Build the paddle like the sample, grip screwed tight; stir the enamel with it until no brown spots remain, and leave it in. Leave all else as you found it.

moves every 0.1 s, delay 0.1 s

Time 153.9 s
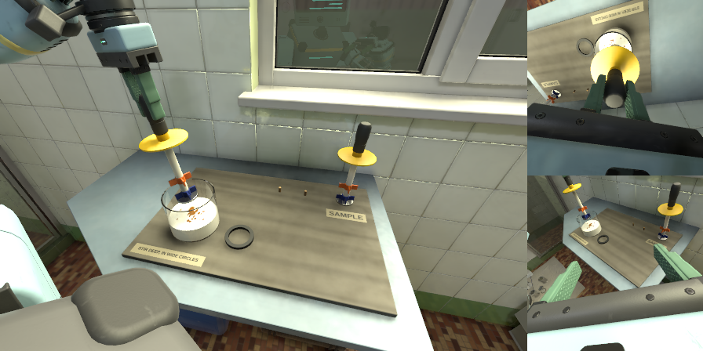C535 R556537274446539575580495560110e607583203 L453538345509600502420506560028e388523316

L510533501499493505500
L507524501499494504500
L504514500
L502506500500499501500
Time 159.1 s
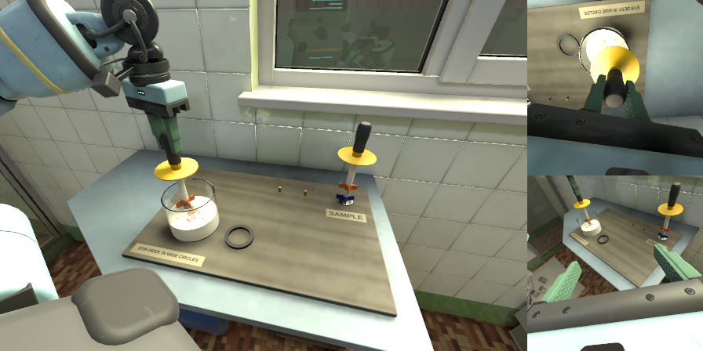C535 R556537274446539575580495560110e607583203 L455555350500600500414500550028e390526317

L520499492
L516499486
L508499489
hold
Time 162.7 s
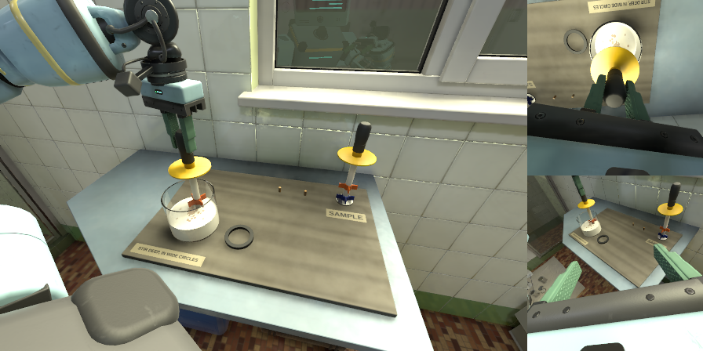C535 R556537274446539575580495560110e607583203 L461555350500600500414500550028e393520318

L496499479
L487500483
L481500489
L478500499
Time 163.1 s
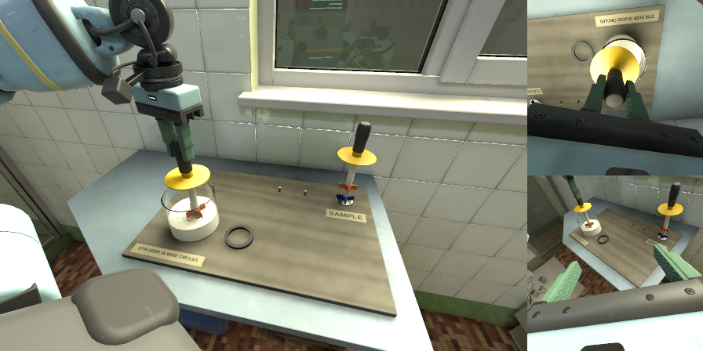C535 R556537274446539575580495560110e607584203 L460555341500600500414500550028e389525317

L479500508
L486499516
L494499520
L504499521
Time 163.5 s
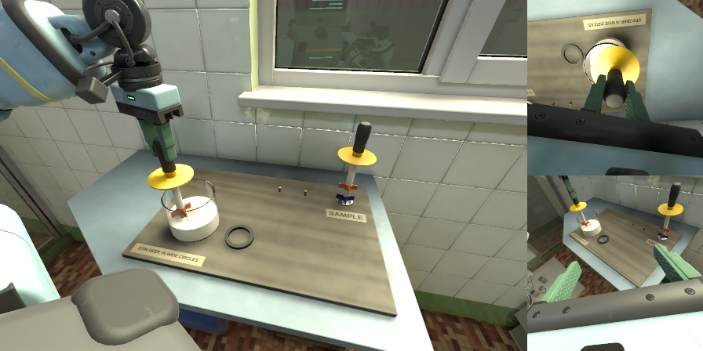C535 R556537274446539575580495560110e607584203 L453555344501600500414501551028e387531316

L513499518
L519499510
L522499502
L520499492
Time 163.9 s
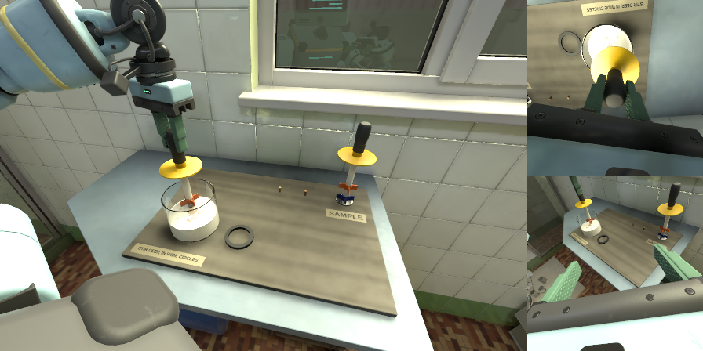C535 R556537274446539575580495560110e607583203 L458555351500600500414500550028e393520318

L515499484
L506499479
L496499478
L487500482
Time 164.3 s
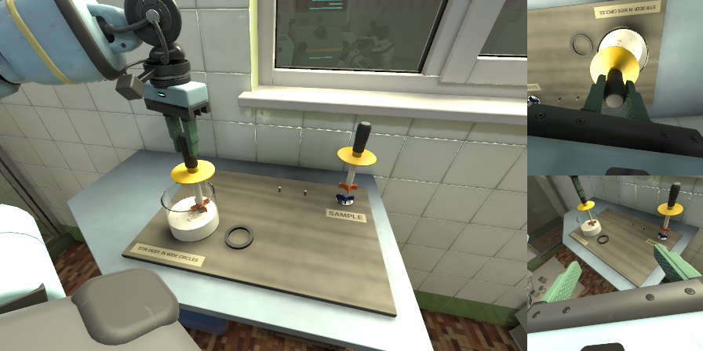C535 R556537274446539575580495560110e607583203 L463555345500600500414500551028e393519318

L481500489
L478500499
L479500506
L488500506
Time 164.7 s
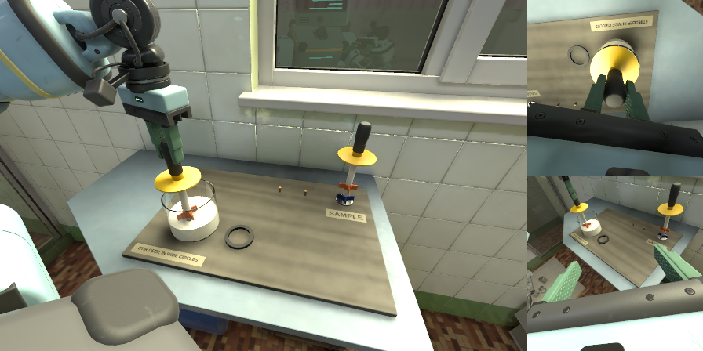C535 R556537274446539575580495560110e607584203 L455555341501600500414501550028e387530316

L496499502
hold
hold
L500499502
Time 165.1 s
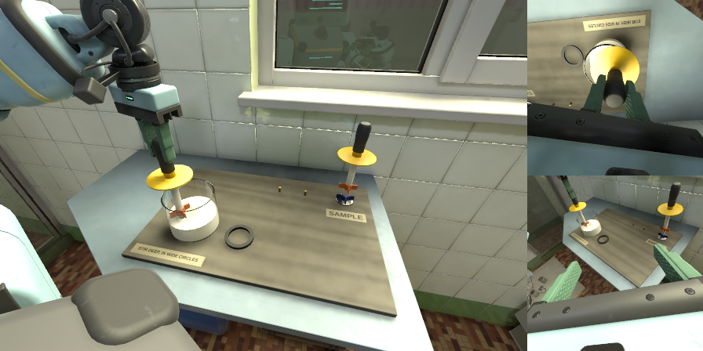C535 R556537274446539575580495560110e607584203 L453555342500600500414500550028e386531316

L498499510
L498500519
L504500521
L513499518
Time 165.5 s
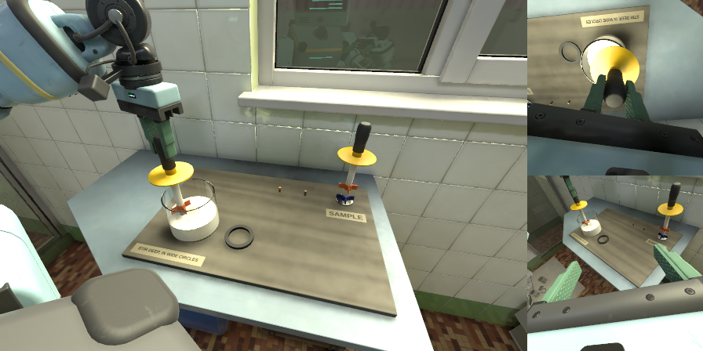C535 R556537274446539575580495560110e607584203 L452555346500600500414500551028e387529317

L520498510
L522499501
L519499491
L514499484
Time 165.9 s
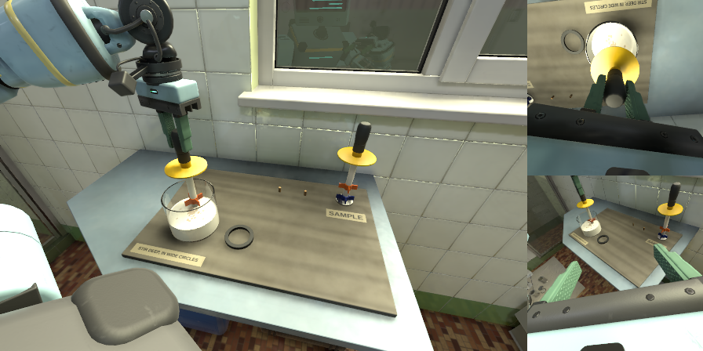C535 R556537274446539575580495560110e607583203 L460555350500600500414500550028e393519318

L506499480
L497499479
L487500482
L481500489
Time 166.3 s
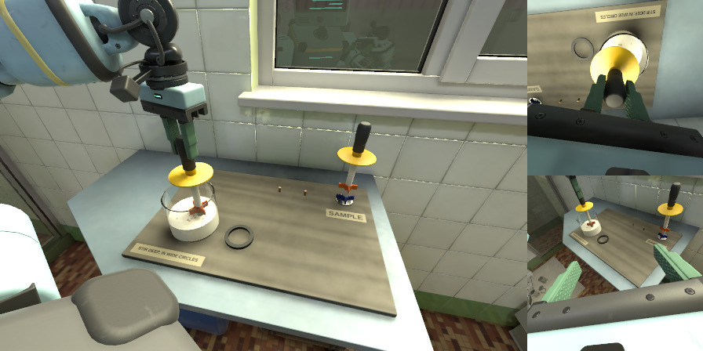C535 R556537274446539575580495560110e607583203 L462555343500600500414500550028e392519317

L478500499
L479500508
L486499516
L494499521
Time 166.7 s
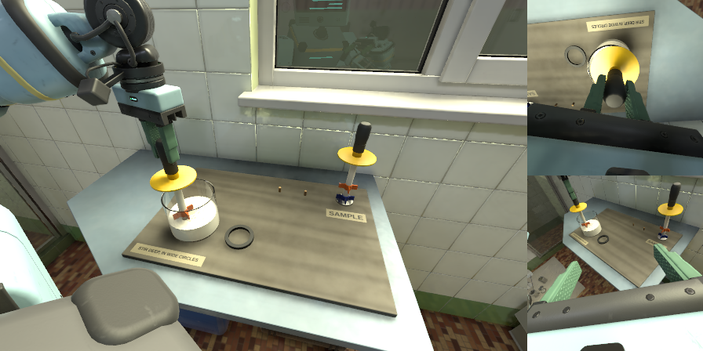C535 R556537274446539575580495560110e607584203 L454555342501600500414501551028e387530316

L504499521
L513499518e511481504
L520499510e514479505
L522499501
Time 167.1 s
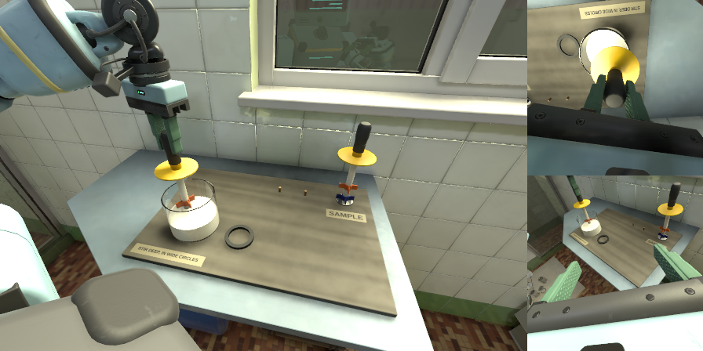C535 R556537274446539575580495560110e607584203 L455555350500600500414500550028e390525317

L520499491
L515499484
L505499480
L496499479
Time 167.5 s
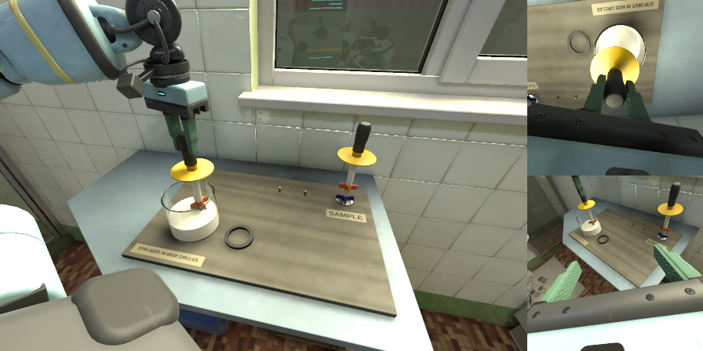C535 R556537274446539575580495560110e607584203 L463555348500600500414500550028e394518318

L487500482
L481500489
L479500499
L479500508
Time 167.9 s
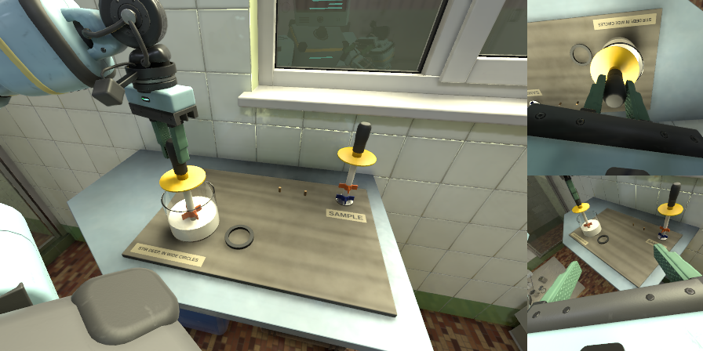C535 R556537274446539575580495560110e607584203 L458555340501600500414500550028e389525317

L485499516
L494499520
L504499521
L511499518
